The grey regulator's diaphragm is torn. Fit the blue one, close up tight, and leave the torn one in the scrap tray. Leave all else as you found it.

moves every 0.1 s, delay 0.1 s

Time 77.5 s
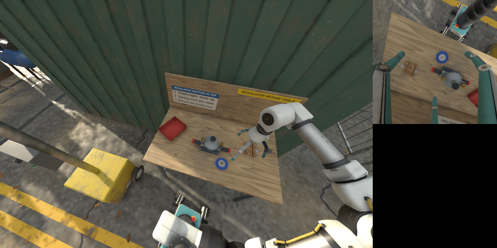C555 R577658322500600500409500541175t500404700i583548700m417548700e615600242

R498499499
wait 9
B500504502
B499515508
B498529515
R492498503 B496543521
B495553526
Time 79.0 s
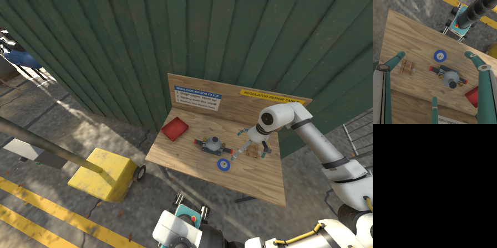C555 R575658323499600500409499542175t500404700i583548700m417548700e610599245

B495558529
B495559530
B495556529
B495549526
B496539522
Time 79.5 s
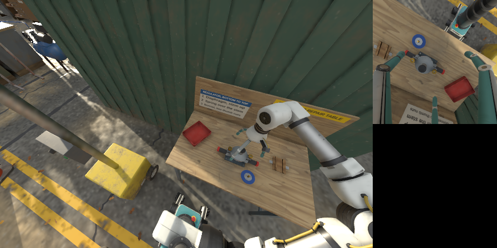C555 R576657322500600500409500541175t500404700i583548700m417548700e614599243

B498528516
B499514508
hold
hold
hold
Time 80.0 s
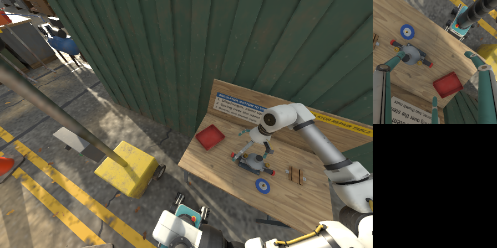C555 R580657320500600500409500541175t500404700i583548700m417548700e620600239

hold
hold
hold
hold
hold
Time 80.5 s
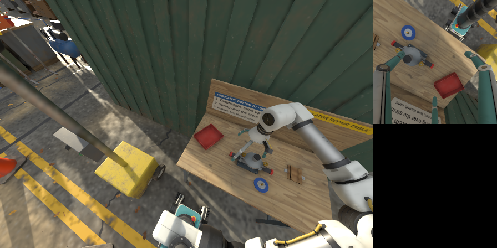C555 R577658322500600500409500541175t500404700i583548700m417548700e615600242

hold
hold
R506506503500497500500t500503500i497499500m503499500 B500500500
R514515508500493500500t500509500i492496500m508496500
R526527515500487500500t500512500i490494500m510494500
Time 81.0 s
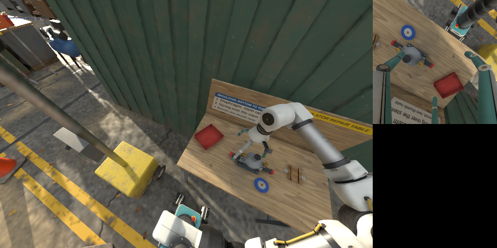C555 R578658322500600500409500541175t500405700i582548700m418548700e615600242

R535536519500481499500t500511500i491494500m509494500
R539543521500478499500t500511500i491494500m509494500
R537545520501477499500t500511500i491495500m509495500
R527541514501481500500t500511500i490495500m509495500
R517533509501487500500t500511500i490495500m510495500
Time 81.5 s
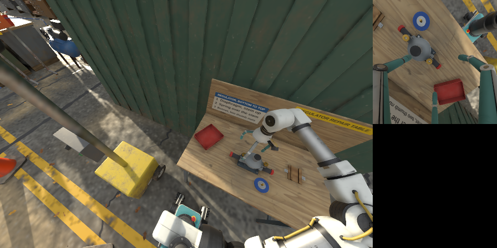C555 R592674330500600499401500514139t500424700i566538700m434538700e620610246

R507519503t500511500i490494500m510495500
R501508501500497499500t500511500i491494500m510494500
Rt500511500i490494500m510494500
Rt500501500i499500500m501499500
Rt500512499i485491499m515491499
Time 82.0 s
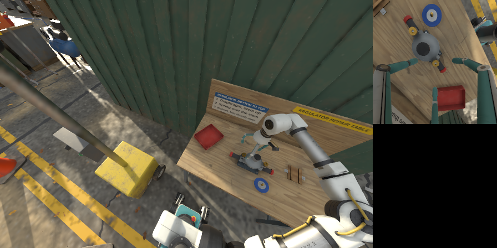C555 R597684332500600500400500502103t500443700i550529700m450529700e622615247

Rt500502500i498499500m502499500
Rt500503500i497498500m503498500
R498498499
R497497499
hold
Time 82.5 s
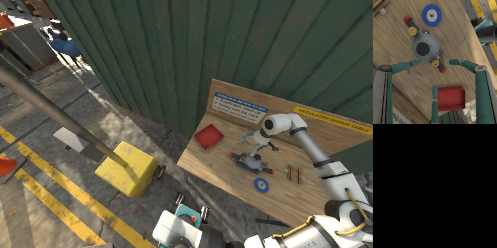C555 R597684332500600500400500502090t500448700i544526700m456526700e622615247

hold
hold
R498509500t500501500i499500500m501500500e502503498
R498521499t500507500i494497500m506497500e504507498
R497532499t500512500i490494500m510494500
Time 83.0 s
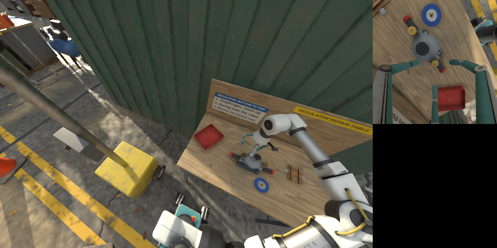C555 R597685332500600500400500502089t500449700i544525700m456525700e622615247

R498536499t500512500i490494500m510494500
R498536499t500512500i490494500m510494500
R499532499t500512500i489494500m511494500
R498523499t500512500i489494500m511494500
R498515500t500513500i489494500m511494500
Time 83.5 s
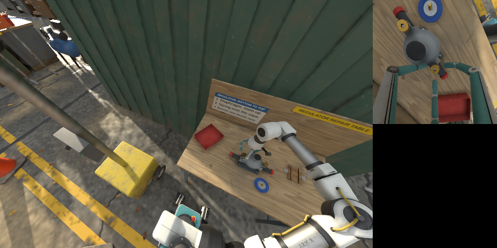C555 R596702332500600500400500502045t500472700i525515700m475515700e624621248

R498507500t500507500i494496500m506496500
R499503500t500506498i492495497m508495497
Rt500502500i498499500m502499500
Rt500503499i497498499m503498499
R498499499t500510497i488493496m512493496
Rt500517494i479487491m522488491
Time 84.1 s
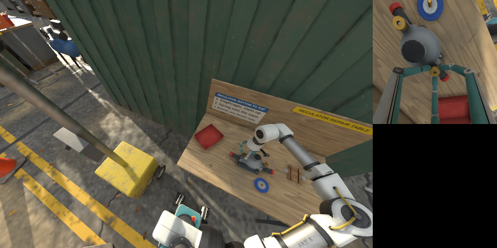C555 R596704332500600500400500502025t500481699i517510699m483510699e625622248

Rt500519493i476486490m524486490
R498498499500498500500t500520493i476486490m525486489
R498498499500493500500t500520493i475485489m526486489
R498498500500485500500m527486489
R498498500500474500500
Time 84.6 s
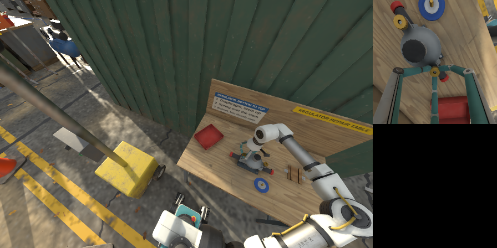C555 R596704332500600500400500497022t500483698i514509698m484508698e625623248

R498498500500462500500t500521493e502504499
R498498499501450500500
R498498499500442499500
R497498500495438495500
R495498501491438491500e488494521
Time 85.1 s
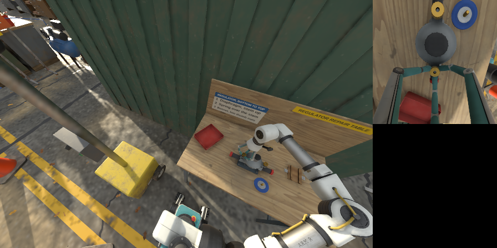C555 R596704332501600500424500435021t500483698i514509698m485508698e625625248

R494499502489438490500
R495498501488437492500
R497498500489436497500t500520493i473484488m525485489
R498498499489435501500
R499498499489435504500e501506502
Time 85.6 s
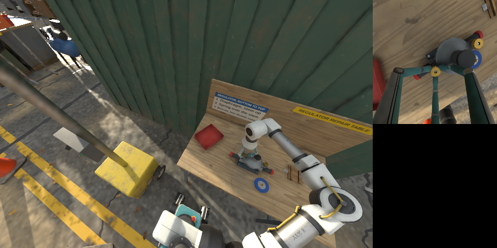C555 R596704332516598492511490401021t500484698i516509699m486510698e621623256

R499498499489435505500i471484487m524483489
R499498499489435505500
R499498499489435505500e502506500
R499498499489435505500
R499498499489435505500t500518494i473483487m527484488
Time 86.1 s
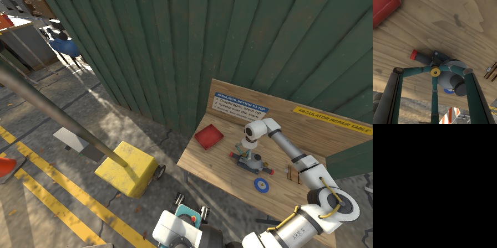C555 R596704332516598492590482459021t500484697i515510699m485509699e621625257

R499498499489435505500e502506500
R499498499489435505500
R499498499489435505500e501503500
R499498499489435505500i475483488m529485487
R499498499489435505500
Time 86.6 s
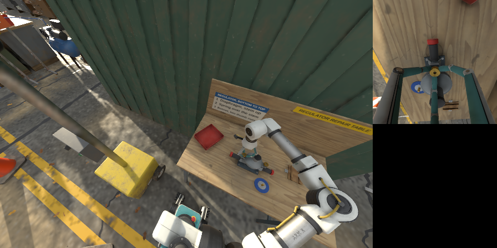C555 R596703332516598492582491556021t500483698i513510698m484508699e622627257

R498498499488436504500
R498499499489444503500e498501504
R498499500490455502500
R498498499494472501500i477483489m530487486
R499498499497486500500
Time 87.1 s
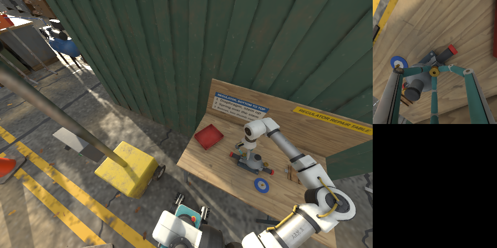C555 R596703332517598491512507599021t500483698i513509697m484508699e622628258

R499498499t500520493i478483490
hold
hold
R498498499500502498500t500515495i482488493m522489490
R498498499500506497500t500505498i494496498m507496497
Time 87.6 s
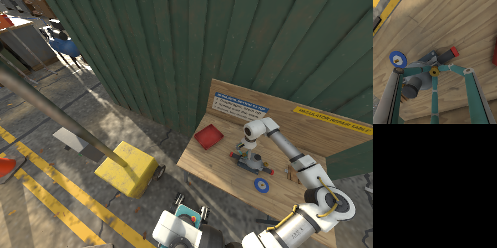C555 R596703332518598491504508600021t500483698i514508697m485509699e621628258

R498498499502517496500t500499500i500501500m499500500
R498498500504529494500t500499500i500501500m499500500
R498499500508545492500t500498500i501501500m498500500
R498499500511557491500t500498500i501501500m498500500
R498499500514564491500t500496500i502502500m497501500e498496501
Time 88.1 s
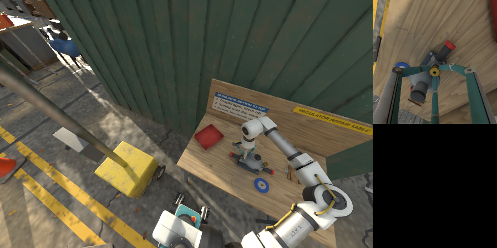C555 R596703332522597489545500590027t500480698i517509698m482511699e620627260

R499499499515566492500t500498500
R498498499515567492500t500498500m497502500
R499499499515567492500t500498501i502501501e499497500
R499499500516567492500i502501501
R498498500516567492500t500498501
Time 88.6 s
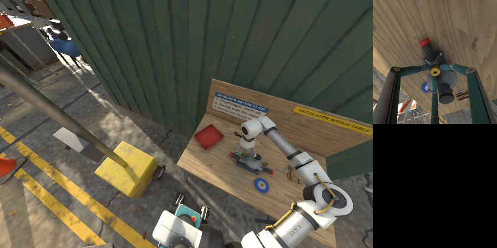C555 R596704332522597488597479507035t500476699i520511698m479512699e619626261

R498498499516567492500i502501501e499497500
R499499499515567492500
R499499500515567492500
R498499500515567492500e498495500
R498498500516568491500
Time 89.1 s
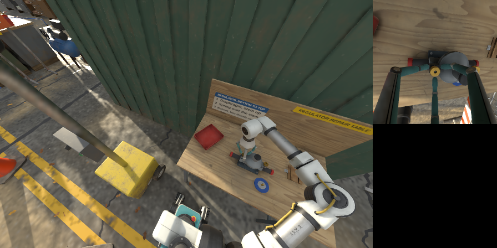C555 R596704332522597489550479416037t500475700i522512699m478513699e619624260

R498498499516568491500
R498498499516567492500
R499499499515567492500e499495498
R499499499515567492500
R499499500515567492500
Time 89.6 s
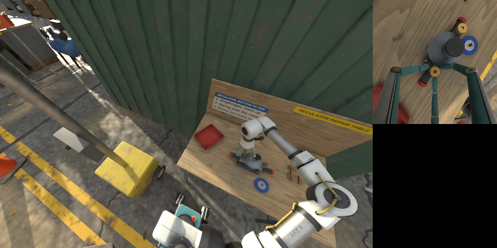C555 R596703332522597489451501413037t500475700i522512699m478513699e618621260

R499499500515567492500
R499498500516567492500e498494499
R498498499516567492500
R498498499515567492500
R498499499515567493500e497494500
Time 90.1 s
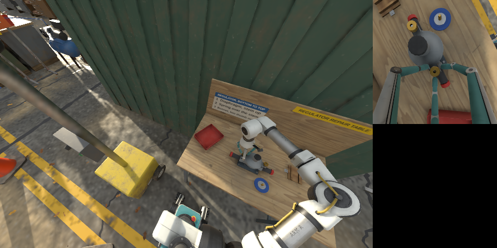C555 R596703332522597489403523500037t500475700i522512699m478513699e616618260

R499499500515566494500
R499498499514558495500
R500499499511546497500
R500499499507528499500
R499499499503513500500
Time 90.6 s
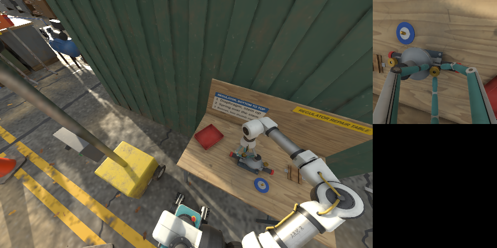C555 R596703332520597490442520579037t500475700i522512699m478513699e616615259

hold
hold
hold
R500499500t500503500i498499500m502499500
R500500500500499501500t500505500i496498500m504498500
R500500500500498501500t500505500i496498500m504498500
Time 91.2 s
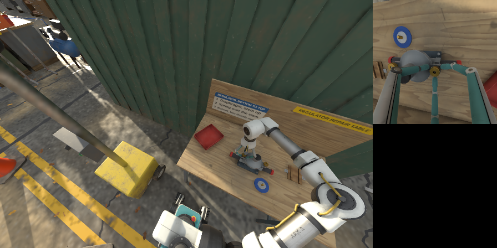C555 R596703332519598490447519582035t500477700i521512699m479512699e616615258

R500499500500495501500t500505500i496498500m504498500
R499499500499489501500i496498500m504498500
R499499499497479503500t500505498i493496498m506496498
R499499499494462505500t500510496i487492495m511493495
R499499499491446507500t500513496i484489494m516492494e506508496
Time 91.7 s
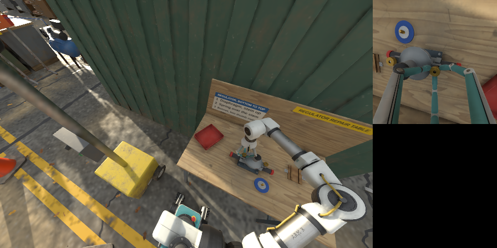C555 R597704332518598491432519571025t500482699i517511699m484508699e617616258

R499498499490436507500t500513496i484488493m517493494
R499498499489432506500t500512496
R499498499489431506500
R499498499489431505500
R498498499488431505500t500513496i482486492m520492493e503507500
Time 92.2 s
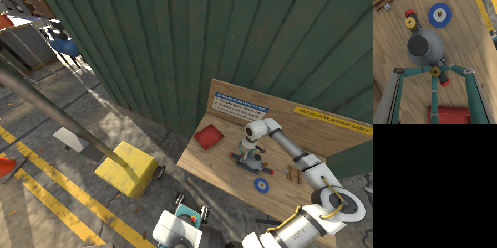C555 R597704332516598492403514479022t500484698i516511699m484508698e619620256

R498498499488430505500t500511496i483486492m519493493
R499499499488430505500t500513495i480485491m522492492
R499499499488430506500t500516495i477485490m525491491e502507501
R500498498488431506500t500516495i476484489m526491490
R500498498488431505500
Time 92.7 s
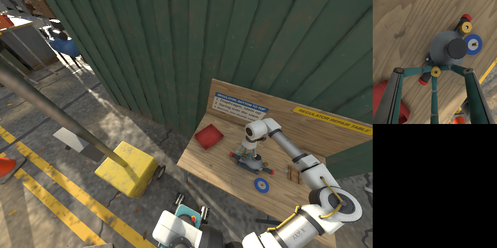C555 R597704332516598492473497404022t500485698i516509699m484508698e621623257

R500499498489431505500
R500499498489430505500e502507501
R501499499488430505500
R501499499488431505500i475485488m527492489
R501499499488431505500e501503500
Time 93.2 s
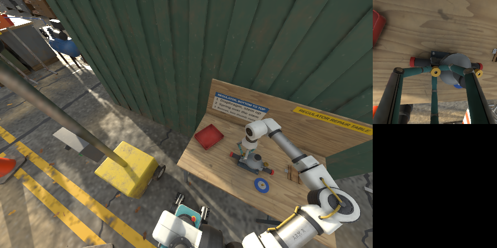C555 R597704332516598492572483432021t500485697i516509699m484508699e622626257

R501498499488431505500
R501498500488430505500i476485489m528493489
R501499500488431505500
R501499500488431506500
R501499500488431505500e501505501
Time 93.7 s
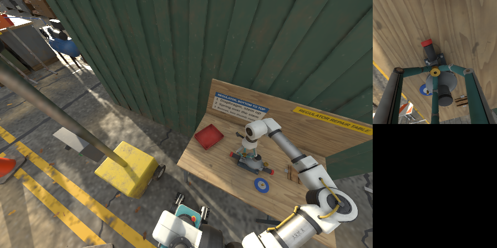C555 R597703332516598492594488533022t500484698i515509698m485510699e623628257

R500499500488431505500i477486490m526489489
R500499500488432504500
R499500501489441503500e498501504
R499500501490453502500
R499499500494471501500
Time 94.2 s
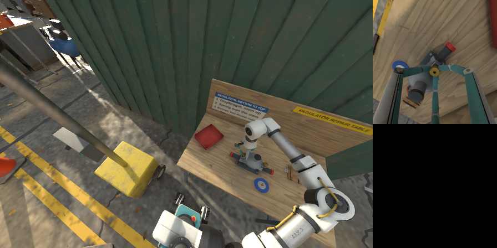C555 R597703332517598491522505597022t500483698i515508697m486510699e622629258

Rt500518494i477488492m525489490
hold
hold
Rm524488490
R499500500499501499500t500514496i483491494m518491493
R499500500499502498500t500505499i494497499m506497498
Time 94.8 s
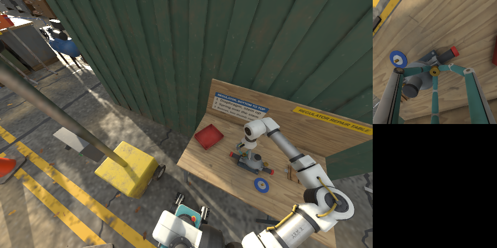C555 R597703332518598491504508600022t500483699i515508698m486509699e622629258

R499500500500506497500t500499500i501500500m500501500
R499500500502517496500i501501500m499501500
R499499500505530494500t500499499i501501500m499501500
R498499500508545492500t500498500i500501500m498501500
R498498500511557491500t500497500i501502500m497502500e497495502
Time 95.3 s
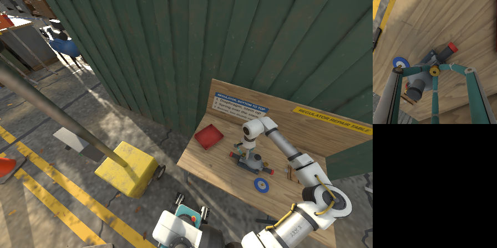C555 R597704332521597489529505596027t500480699i519509698m484511699e621629260

R498499500514564491500t500497500
R498498499515566492500m497501500
R498499499516567492500t500498500i502501501m497501500
R498498499516567492500i502501501e500498499
R498499499515567492500i502501501m498500501
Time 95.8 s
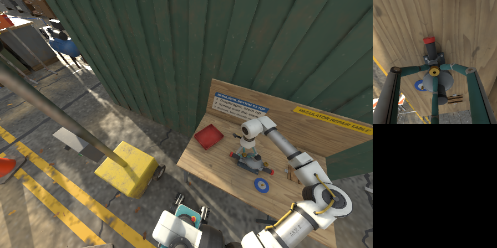C555 R597703332522597488597480517036t500476699i521512699m479513699e620626260

R498499500515567492500t500499501e499495499
R499499500515567492500
R499498500516567491500
R498499499516567492500
R498499499516567492500e499496499
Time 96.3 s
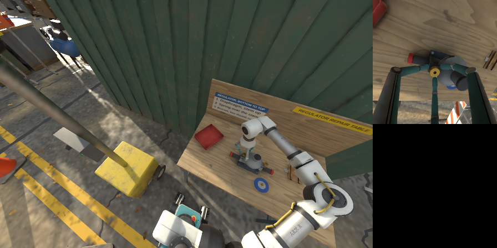C555 R597704333522597489567477429038t500475700i522512699m478513700e619625261

R499499499515567492500
R499498499515567492500
R499498500515567492500
R499499499515568492500e498495500
R498499500515568492500
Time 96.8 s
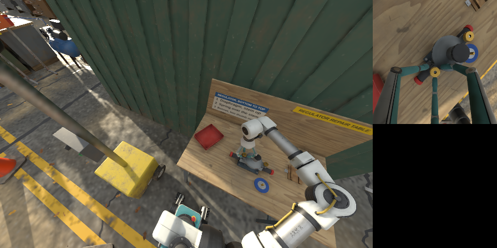C555 R597703332522597489470496405038t500475700i522512699m478513700e618623260

R498499500516567491500
R498498499516567491500
R499499499515567492500
R499499499515567492500e498494499
R499499500515567492500
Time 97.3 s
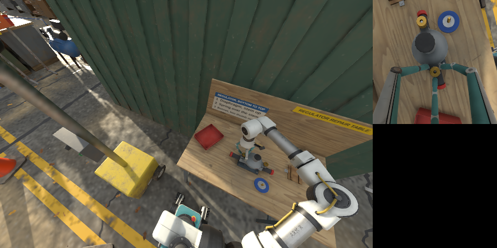C555 R597703332522597489404520479038t500475700i522512699m478513700e617620260

R498498500516567493500
R499498499516566494500
R500499499514558496500
R500499499511546497500e501497496
R499499499506528499500
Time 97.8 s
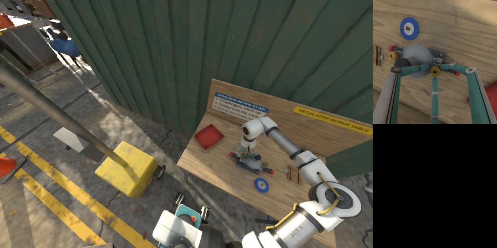C555 R597704332521597490433522571038t500475700i522512699m478513700e617618259

R498498499503513499500
R498498500501504500500
hold
hold
R499499499500499500500t500504500i498499501m503498500
R499499499500498501500t500506500i496498501m505497500
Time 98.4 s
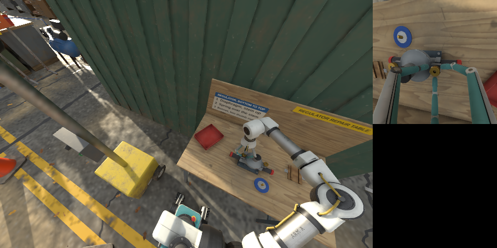C555 R597703332519598490447519583038t500475700i522512699m478513700e617617259

R499499499500497501500t500506500i495498500m505497500
R499499499500496501500t500501499i498499499m501499499
R499499499499489502500t500506498i491495497m508496497
R499499499497480503500t500512496i484491494m515492495
R499499499494462505500t500510498i487492496m511494497
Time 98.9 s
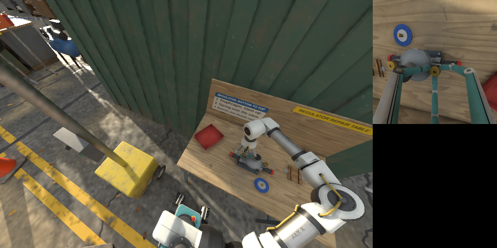C555 R597704332518598491441518579025t500481699i517510699m484509699e618617258

R499498499491446506500t500510497i486490495m513493496
R499498499490435506500t500512496i484488494m516492494
R499498499489432506500t500513496i483488493m518491494e504508499
R499498499489431506500
R499498499488431506500i483487493
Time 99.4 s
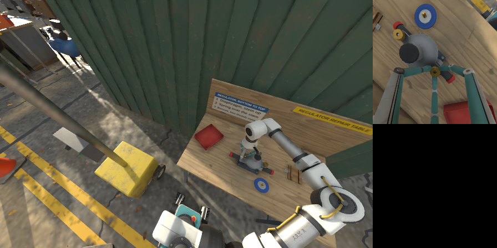C555 R597703332516598492402517511022t500483699i515510699m485508698e620621256

R499499499488430505500m518492494e502508502
R499499499488430505500t500514495i483486492m519491493
R499499499488431505500t500515495i480485491m522490492
R499499499488431506500t500517494i477483489m525488491e502507501
R499499499488431506500t500518494i476483488m526488490
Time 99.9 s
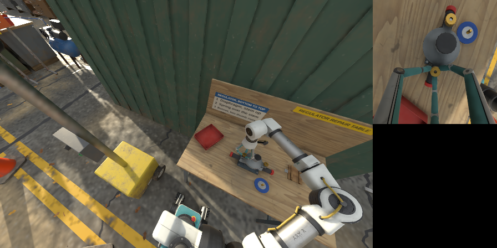C555 R597703332516598492453501412022t500484698i515510700m485508698e621624257

R500499499488430506500
R500499498489430505500e502504499
R500499498489431505500
R500499498489431505500
R500499499488431505500
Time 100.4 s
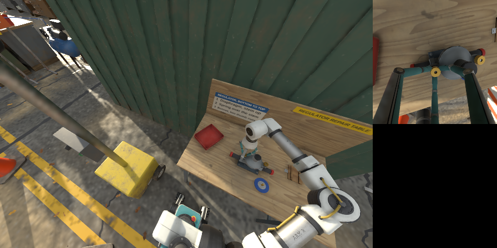C555 R597703332515599493546486412021t500484698i515510699m485508699e622626256

R500499499488430505500
R500499499488430505500e500504502
R501499499488431505500m528488488
R501499499488431505500
R500499500488431505500
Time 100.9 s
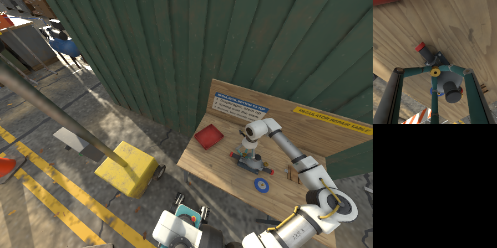C555 R597703332515598492599485502021t500484698i515510699m485508699e623628257

R500499500488431505500e500505503
R500499500488431505500
R500499500488432504500
R499499500489441503500e498501504
R499499500491453502500i477485491
